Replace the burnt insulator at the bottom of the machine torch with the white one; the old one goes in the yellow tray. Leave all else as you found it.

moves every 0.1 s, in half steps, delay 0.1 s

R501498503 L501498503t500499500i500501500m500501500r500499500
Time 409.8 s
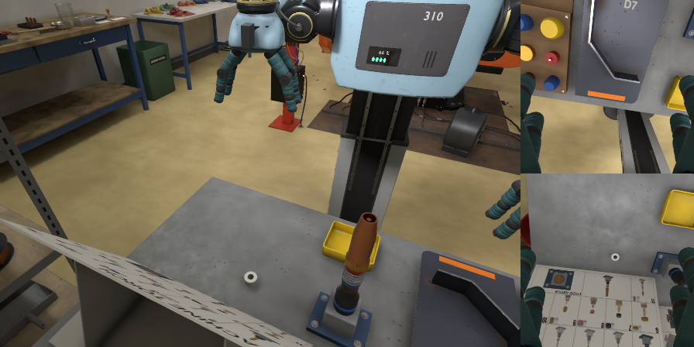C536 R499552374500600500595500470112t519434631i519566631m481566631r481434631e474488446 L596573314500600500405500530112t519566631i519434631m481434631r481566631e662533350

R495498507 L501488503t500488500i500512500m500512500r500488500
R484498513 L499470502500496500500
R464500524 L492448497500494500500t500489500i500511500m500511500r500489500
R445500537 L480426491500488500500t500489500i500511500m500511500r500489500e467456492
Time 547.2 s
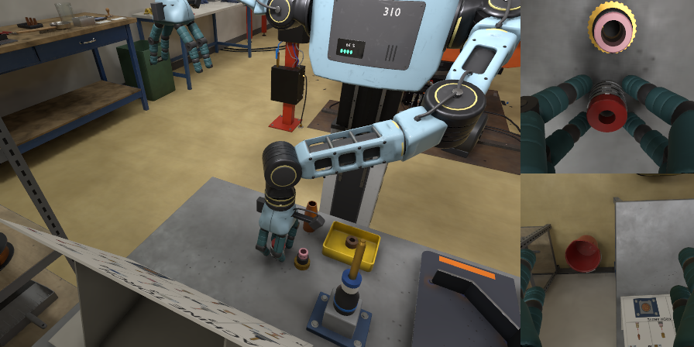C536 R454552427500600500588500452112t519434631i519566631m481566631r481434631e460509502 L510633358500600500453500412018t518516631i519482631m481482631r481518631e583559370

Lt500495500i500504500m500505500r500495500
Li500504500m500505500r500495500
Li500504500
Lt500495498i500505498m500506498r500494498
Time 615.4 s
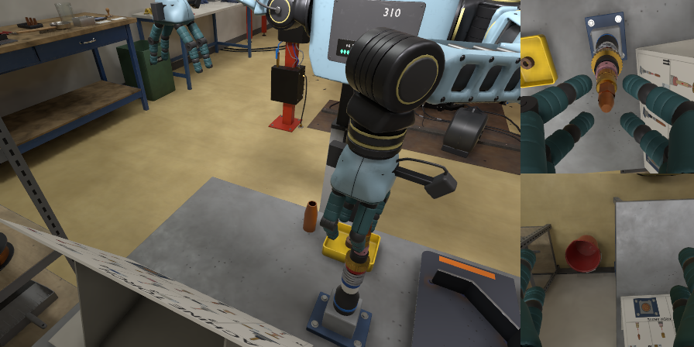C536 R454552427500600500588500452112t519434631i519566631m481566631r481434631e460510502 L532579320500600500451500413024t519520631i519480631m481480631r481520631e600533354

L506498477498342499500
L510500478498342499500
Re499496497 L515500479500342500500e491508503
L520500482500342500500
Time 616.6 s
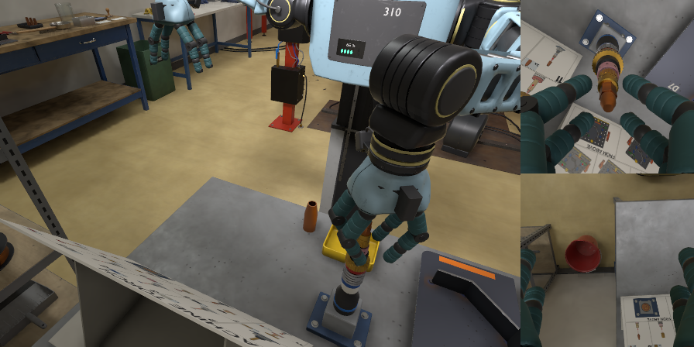C536 R454552427500600500588500452112t519434631i519566631m481566631r481434631e460510502 L537579313500600500599500512024t519520631i519480631m481480631r481520631e601535354

hold
hold
hold
Lt500494499i500504500m500504500r500496500
hold
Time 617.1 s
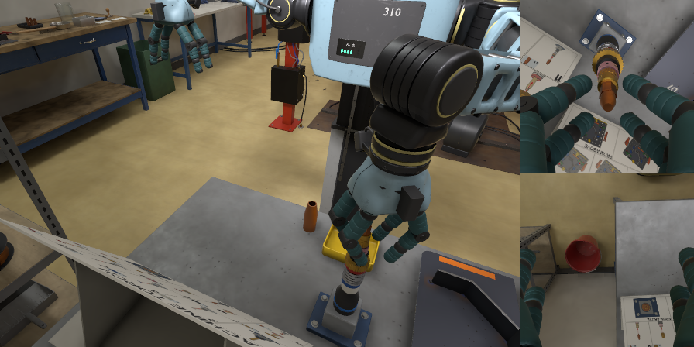C536 R454552427500600500588500452112t519434631i519566631m481566631r481434631e460510502 L537579313500600500599500512023t519520631i519480631m481480631r481520631e601535354

L503498502500502500500t500495500m500504500r500496500
L503498502500504500500t500496500i500504500m500504500r500496500
L502498501500510500500t500501500i500504500m500504500r500496500
L499500502500524500500m500504500r500496500
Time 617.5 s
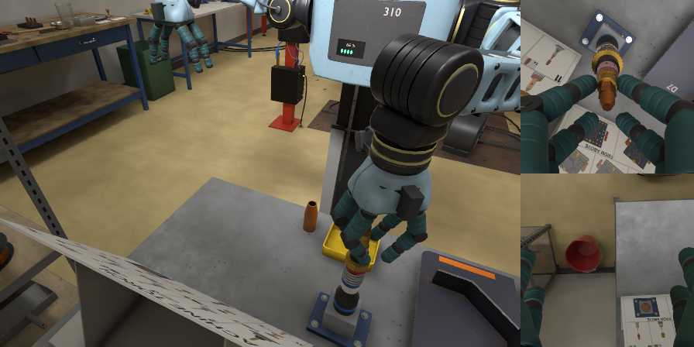C536 R454552427500600500588500452112t519434631i519566631m481566631r481434631e460510502 L537579313500600500599500511013t519514631i519485631m481485631r481515631e601535354

L493500503500564500500t500496499i500504499m500504499r500496499
L487500505500606500500t500487495i500516493m500515493r500485493
L482500509499638502500t500480491i500526486m500524486r500476486
L481498514499652502500t500480490i500529483m500525485r500476485
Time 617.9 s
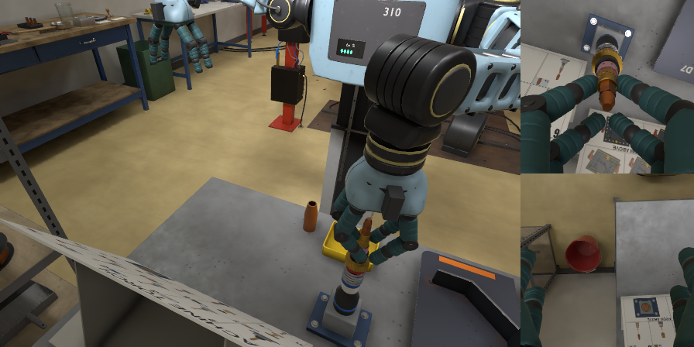C536 R454552427500600500588500452112t519434631i519566631m481566631r481434631e460510502 L535579313500600500597500474010t519513630i519487630m481494628r481507628e599534355

L485498519499658502500t500480490i500529483m500521487
L487498523500658500500r500480488
L493498524500660500500
L498498528500660500500
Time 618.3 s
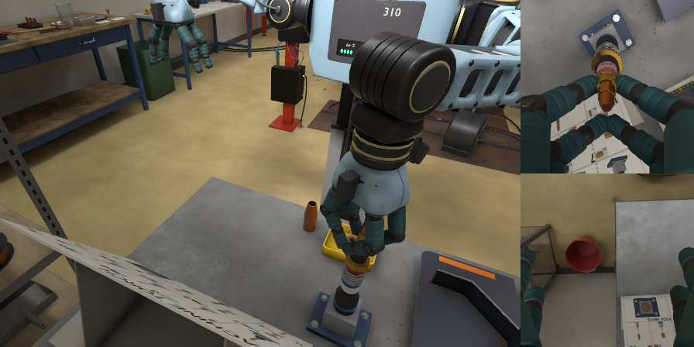C536 R454552427500600500588500452112t519434631i519566631m481566631r481434631e460510502 L532579316500600500532500405008t519512630i519487630m481495627r481505627e598533355

L503498527500660500500
L509500526500658500500
L515500525500658500500
L520500521500658500500
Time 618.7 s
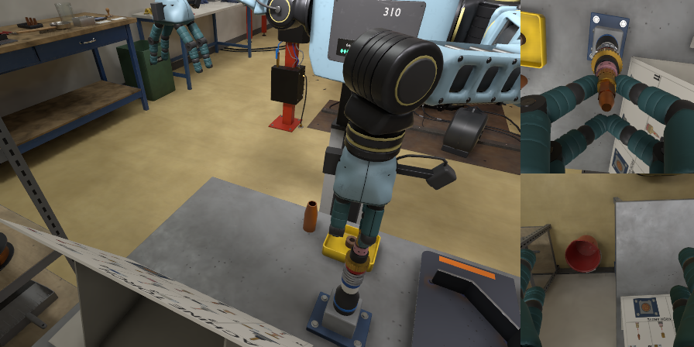C536 R454552427501600500588500452112t519434631i519566631m481566631r481434631e460510502 L532579320500600500447500415008t519512630i519487630m481495627r481505627e601533354

L525498517502660501500
L525498513502660501500
L529498508502660501500
L529500501500658500500
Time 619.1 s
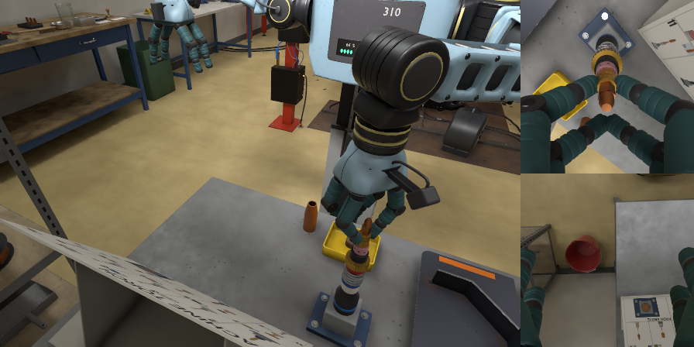C536 R454552427501600500588500452112t519434631i519566631m481566631r481434631e460510502 L535579323500600500401500487008t519512630i519487630m481495627r481505627e606533353

L528500495500658500500
L527500489500658500500
L523500484500660500500
L520500482500660500500
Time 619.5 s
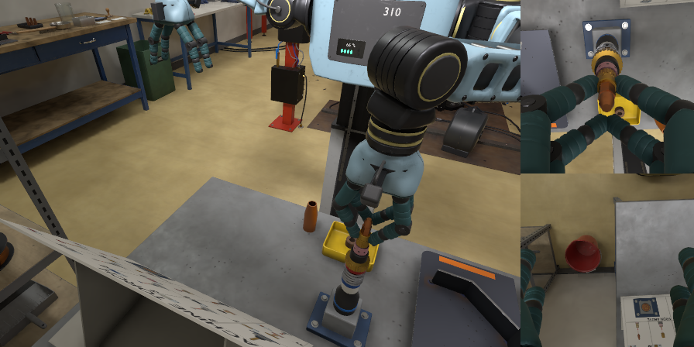C536 R454552427500600500588500452112t519434631i519566631m481566631r481434631e460510502 L539579322500600500420500560008t519512630i519487630m481495627r481505627e609533352

L515500479500660500500
L510500475500658500500
L503500475500658500500
L500500476500654500500
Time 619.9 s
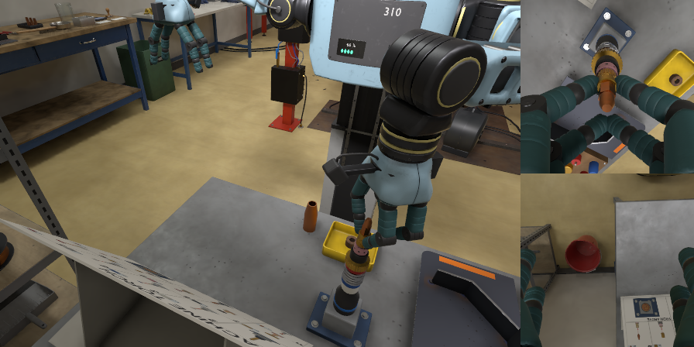C536 R454552427500600500588500452112t519434631i519566631m481566631r481434631e460509502 L541579318500600500506500600008t519512630i519487630m481495627r481505627e609532352

L496500481500632500500
L496500485500602500500
L496498492500562500500
hold
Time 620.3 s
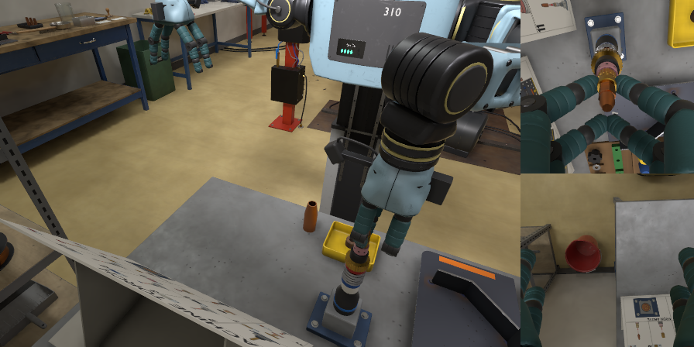C536 R454552427500600500588500452112t519434631i519566631m481566631r481434631e460509502 L540579315500600500561499579008t519512630i519487630m481495627r481505627e607532353

L501500498499512502500
hold
hold
hold
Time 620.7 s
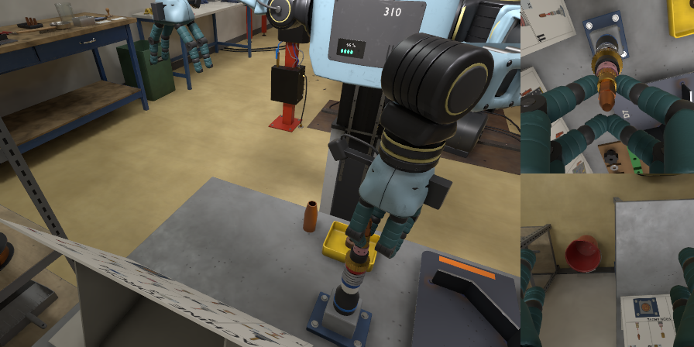C536 R454552427500600500588500452112t519434631i519566631m481566631r481434631e460510502 L540579315500600500568500573008t519512630i519487630m481495627r481505627e606532353

L503498502500496500500t500490496i500515493m500511494r500489494
L503498502500492500500t500499500i500499500m500501500r500501500
L505500503500482500500t500502500i500498500m500498500r500502500
L505500506500466500500t500504500i500496500m500496500r500504500
L508500510500428500500t500504500i500496500m500495500r500504500
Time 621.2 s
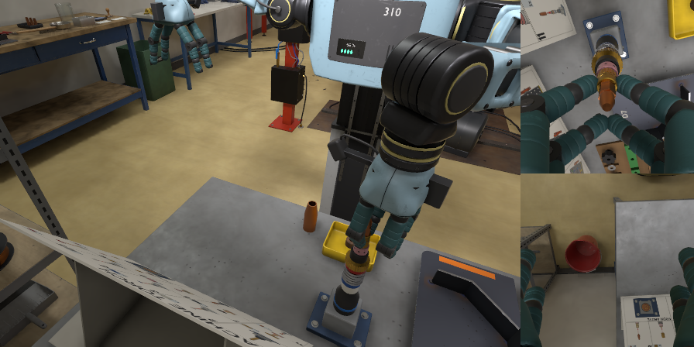C536 R454552427500600500588500452112t519434631i519566631m481566631r481434631e460510502 L540579315500600500566500575012t519514631i519485630m481494628r481508628e607532353

L510498517500390500500t500503500r500503500
L508498523500360500500i500499500m500495501r500504501
L506498526500348500500t500502500i500499500m500493502r500506502
L501500527500342500500i500499500m500493502r500507502
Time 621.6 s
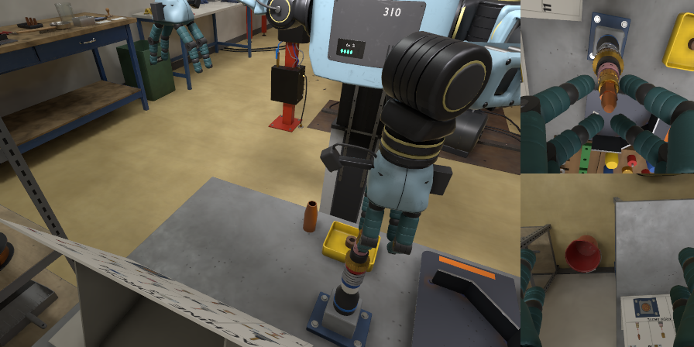C536 R454552427501600500588500452112t519434631i519566631m481566631r481434631e460510502 L541579317500600500511500599019t519518630i519482630m481488628r481512628e609532352

L495500525500342500500m500494502r500506502
L490500522500342500500t500501501i500499501m500496502r500505502
L486500520500342500500m500497501
L483500515500340500500i500499501
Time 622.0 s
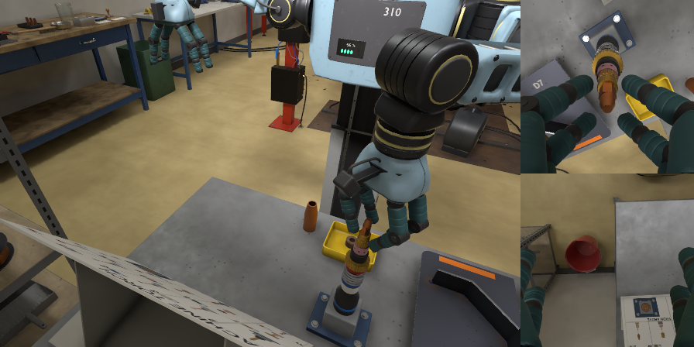C536 R454552427500600500588500452112t519434631i519566631m481566631r481434631e460510502 L539579321500600500430500572022t519519631i519481631m481482631r481518631e609533352

L480498511500340500500
L479498505500340500500
L478498500499342502500
L480500494499342502500
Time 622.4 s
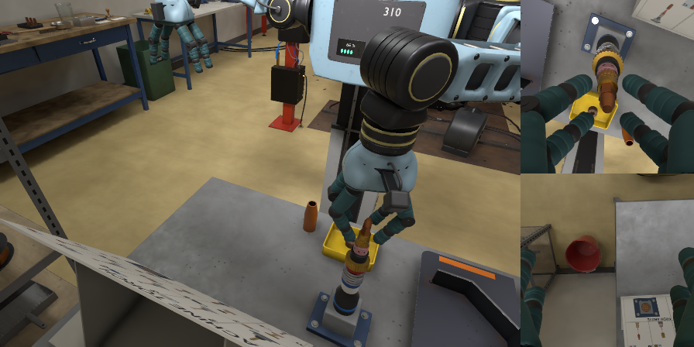C536 R454552427500600500588500452112t519434631i519566631m481566631r481434631e460510502 L536579323501600500400501503023t519520631i519480631m481480631r481520631e606533353

L481500489499342502500
L484500484500340500500
L489498480500340500500
L495498479500342500500
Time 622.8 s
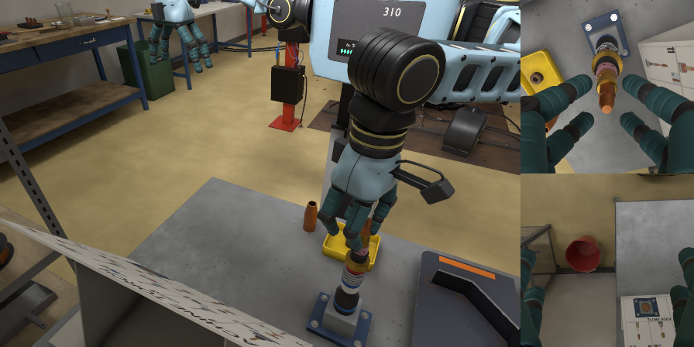C536 R454552427500600500588500452112t519434631i519566631m481566631r481434631e460510502 L532579321500600500443500418023t519520631i519480631m481480631r481520631e600533354

L500498478500342500500
L506500477500342500500
Re499498497 L510500478500342500500e485506507
L516500480498342499500e495508504
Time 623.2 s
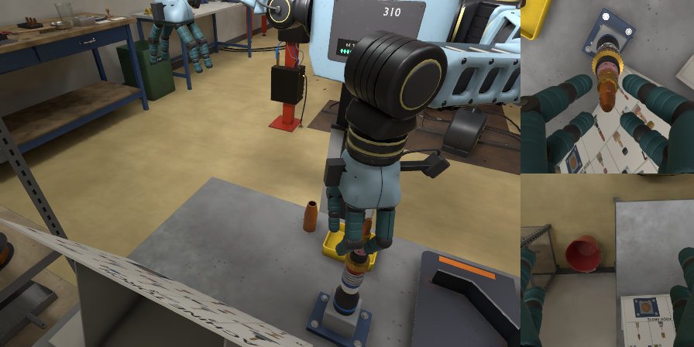C536 R454552427500600500588500452112t519434631i519566631m481566631r481434631e460510502 L532579317500600501517501401023t519520631i519480631m481480631r481520631e598533355

L519500484498346499500
L519498486498368499500
L517498493500398500500
L512498496500438500500
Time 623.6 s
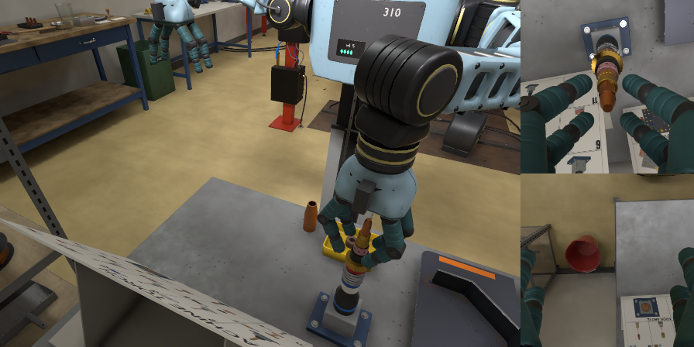C536 R454552427500600500588500452112t519434631i519566631m481566631r481434631e460510502 L534579314500600500588500453023t519520631i519480631m481480631r481520631e598534355

hold
hold
hold
hold
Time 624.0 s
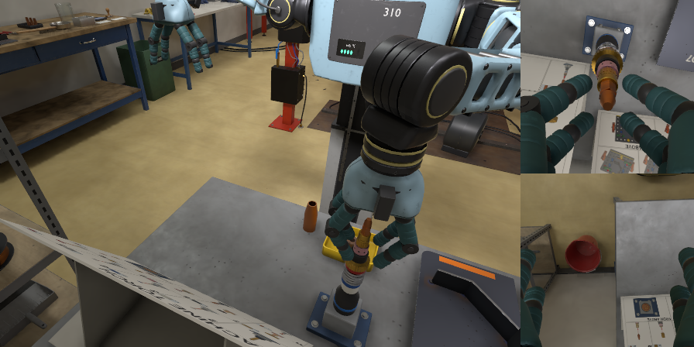C536 R454552427500600500588500452112t519434631i519566631m481566631r481434631e460510502 L535579313501600500596500472023t519520631i519480631m481480631r481520631e598534355

hold
Lt500494500i500506500m500505500r500495500
hold
Lt500494500i500506500r500495500
Lt500496500i500505500m500505500r500495500
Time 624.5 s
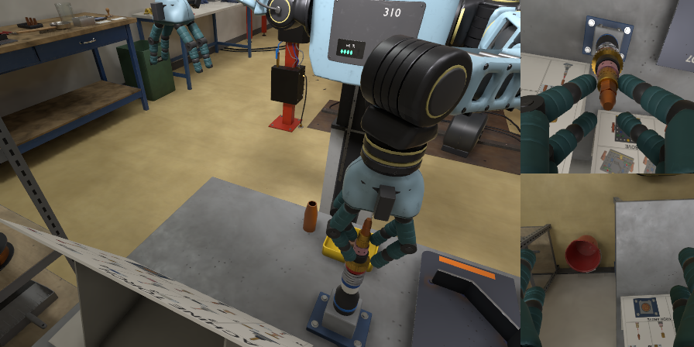C536 R454552427500600500588500452112t519434631i519566631m481566631r481434631e460510502 L535579313501600500596500472014t519515632i519485632m481484631r481515631e598534355

Lt500493497i500510496m500508497r500491497
Lt500482491i500526486m500524488r500476487
Lt500475485i500537475m500533478r500467477
Lt500478488i500533479m500524485r500476484
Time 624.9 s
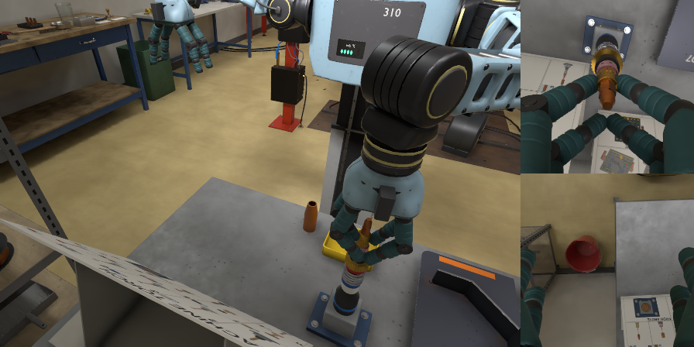C536 R454552427500600500588500452112t519434631i519566631m481566631r481434631e460510502 L535579313501600500596500471009t519512631i519487631m481494627r481505627e598534355

L503498507499508502500t500477488i500535478m500524484r500476484
L502498508499522502500t500476487i500536476m500526482r500474482
L496498512500552500500i500537475
L491498516500590500500
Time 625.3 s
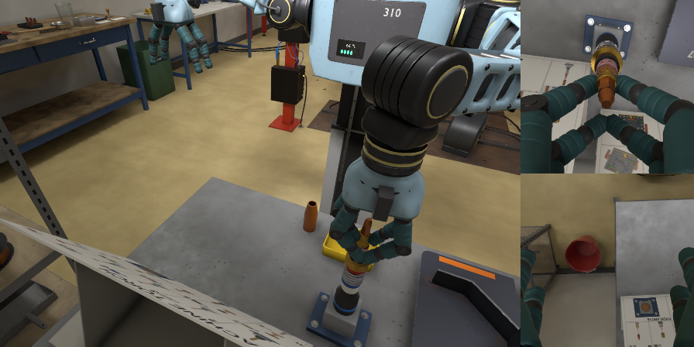C536 R454552427500600500588500452112t519434631i519566631m481566631r481434631e460510502 L534579313500600500592500462007t519511630i519487631m481495627r481504627e599534355

L489498519500620500500
L488498524500638500500
L493498527500644500500
L498498528500646500500
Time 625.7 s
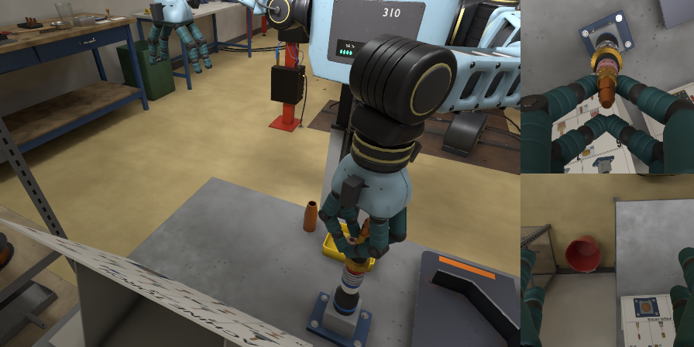C536 R454552427501600500588500452112t519434631i519566631m481566631r481434631e460510503 L531579316500600500547500411007t519511630i519488631m481495627r481504627e598533355

L502498528500648500500
L508498527500648500500
L513500526500648500500i500536476
L518500523500646500500
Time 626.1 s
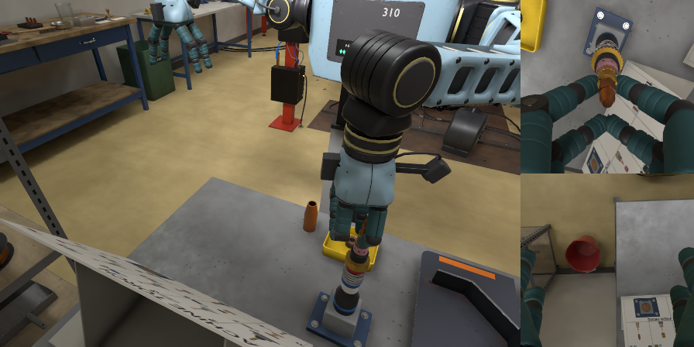C536 R454552427501600500588500452112t519434631i519566631m481566631r481434631e460510503 L531579319500600500477500403007t519511630i519488631m481495627r481504627e599533355

L522500520500646500500t500477487i500535476m500525483r500475483
L526500515500646500500
L528500509500648500500
L528500505500648500500
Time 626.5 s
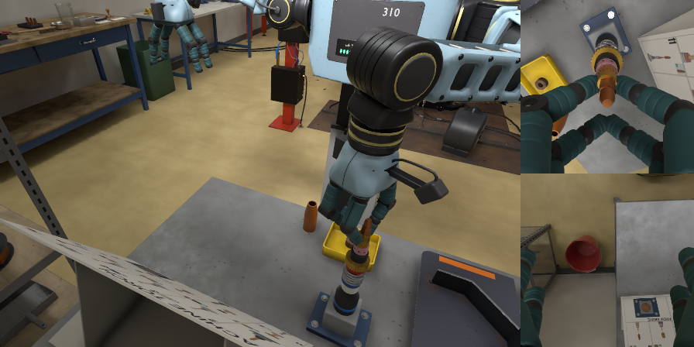C536 R454552427501600500588500452112t519434631i519566631m481566631r481434631e460510502 L533579323500600500414500449007t519511630i519488631m481495627r481504627e603534354

L530500499500648500500
L528500495500646500500
L527500489500646500500
L525500485500646500500
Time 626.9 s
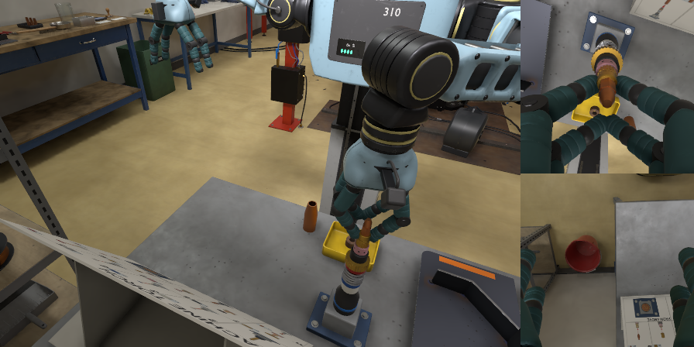C536 R454552427500600500588500452112t519434631i519566631m481566631r481434631e460510502 L538579323500600500404500527007t518511630i519488631m481495627r481504627e608534352

L520500482500648500500
L515500479500648500500
L510500478500634500500
L505500482500612500500
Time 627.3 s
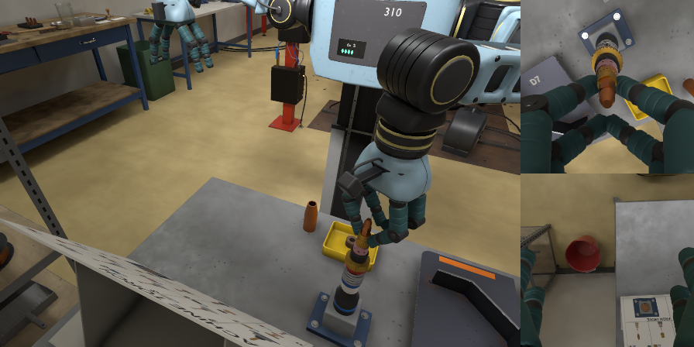C536 R455552427500600500588500452112t519434631i519566631m481566631r481434631e460510502 L541579321500600500453500588007t518511630i519488631m481495627r481504627e610533352

L502500487499580502500
L500500493499546502500
hold
hold
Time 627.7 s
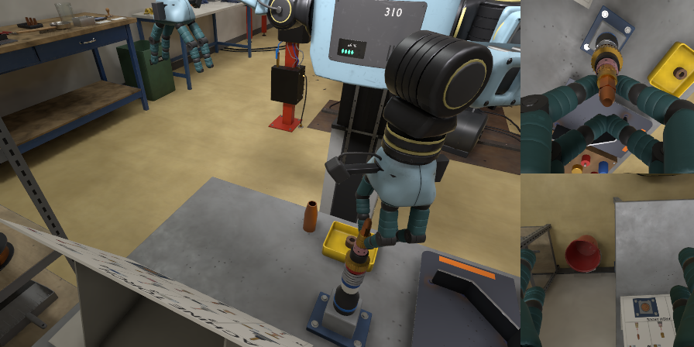C536 R455552427500600500588500452112t519434631i519566631m481566631r481434631e460510502 L542579318500600500495500600007t519511630i519488630m481495627r481504627e610533352

Lt500477488i499536476
hold
Lt500482491i499529483m500520487r500480487
Lt500494498i500510496m500507497r500493497
Lt500501500i500499500m500499500r500501500
Lt500503500i500497500m500497500r500503500
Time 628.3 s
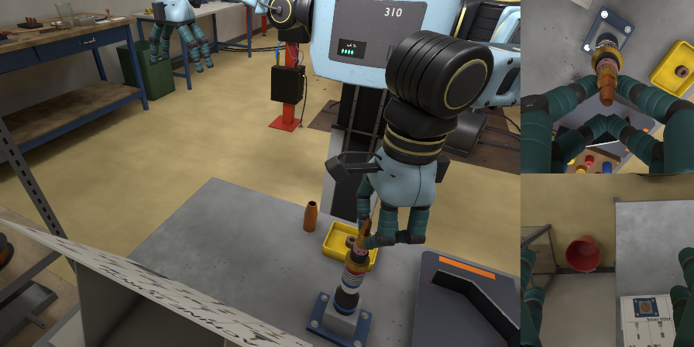C536 R455552427500600500588500452112t519434631i519566631m481566631r481434631e460510502 L542579318500600500496500600010t519513630i519486631m481494628r481506628e610533352

Lt500504500i500496500m500495500r500505500
Lt500515500i500486499m500484502r500517502
Lt500517500i500486500m500483503r500518503
Lt500511501i500490500m500485503r500516503
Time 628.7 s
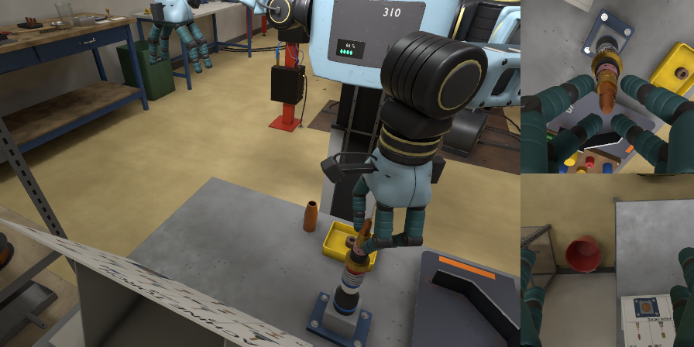C536 R454552427501600500588500452112t519434631i519566631m481566631r481434631e460510502 L541579318500600500496500600027t519522631i519479631m481485629r481515629e610533352

Lt500503500
Lm500495501r500505501
hold
Lt500499500
L502494501
